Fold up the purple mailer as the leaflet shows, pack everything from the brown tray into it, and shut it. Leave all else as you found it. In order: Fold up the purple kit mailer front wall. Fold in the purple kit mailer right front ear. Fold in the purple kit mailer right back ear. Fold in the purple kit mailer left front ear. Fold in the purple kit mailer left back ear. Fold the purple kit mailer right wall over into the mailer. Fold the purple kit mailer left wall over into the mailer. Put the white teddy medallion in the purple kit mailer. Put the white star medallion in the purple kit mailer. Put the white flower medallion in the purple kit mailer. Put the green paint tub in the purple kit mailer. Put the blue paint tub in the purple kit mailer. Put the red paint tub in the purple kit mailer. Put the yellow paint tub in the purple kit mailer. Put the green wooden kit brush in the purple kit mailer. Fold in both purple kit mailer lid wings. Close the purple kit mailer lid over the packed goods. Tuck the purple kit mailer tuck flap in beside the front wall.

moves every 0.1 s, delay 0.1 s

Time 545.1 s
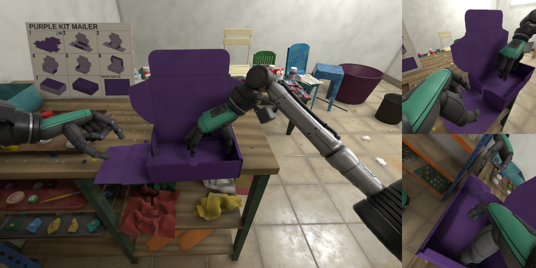C540 R507593341499600500400499492080t515499624i524595626m507595625r490541565l479539559e577570282 L447577330559581499469522408029t515484624i515422625m507456575r490460566l478461559e399589239 E498526

R500511499 L496520475520508516500e500511461
R500510499 L496521474521508516500e504511457
R500510500 L496522474521508516500e507510453
R501509500 L496520475519507514500
R501510500 L497514484512504509500
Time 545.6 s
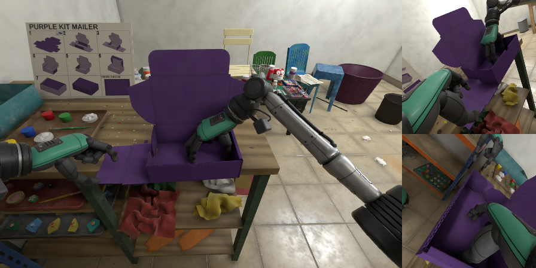C540 R507598341499600500400499492080t515499624i524595626m507594625r490540566l479539559e577572281 L444587319534591524447539425029t515484624i515422625m507456575r490460566l478461559e399593219 E498526

L498506495504502504500
hold
hold
Rm500501502
R502510500t499502501 Lt500503501i500496501
